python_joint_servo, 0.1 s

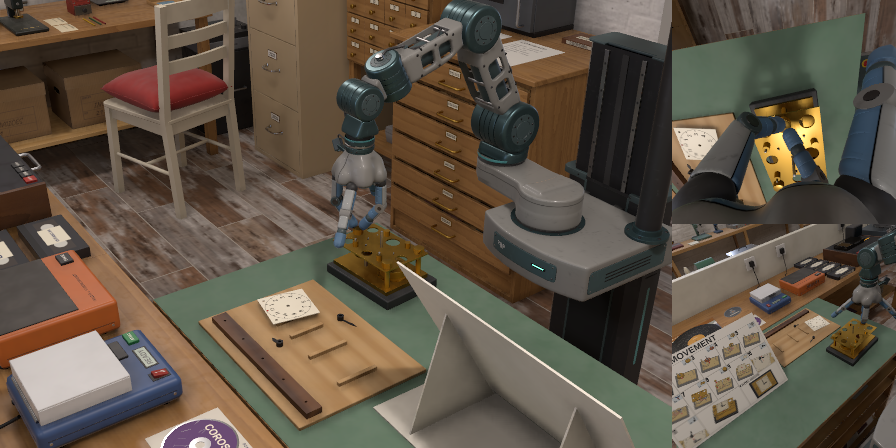R joints 94 -95 20 98 0 62 -127, 445 -158 927, 1 0 -100, -62 79 -1, 2, tips 0 -11 158, 122 0 140, 0 11 157, -122 0 140. Torso joints 543. Base. Camera 1292 1094 1725, -47 -75 -47, -84 54 -1
arm.servo_j([1.634, -1.655, 0.347, 1.707, 0.004, 1.077, -2.220])
arm.gripper.move(0.002)
arm.move_thumb(0.000, -0.011, 0.158)
arm.move_index(0.122, 0.000, 0.140)
arm.move_middle(0.000, 0.011, 0.157)
arm.move_ring(-0.122, 0.000, 0.140)
torso.move(0.543)
base.move(0.000, 0.000, 0.000)

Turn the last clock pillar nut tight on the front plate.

arm.servo_j([1.673, -1.691, 0.380, 1.666, 0.002, 1.094, -1.724])
arm.gripper.move(0.000)
arm.move_thumb(0.000, -0.008, 0.156)
arm.move_index(0.116, 0.000, 0.145)
arm.move_middle(0.000, 0.006, 0.155)
arm.move_ring(-0.118, 0.000, 0.143)
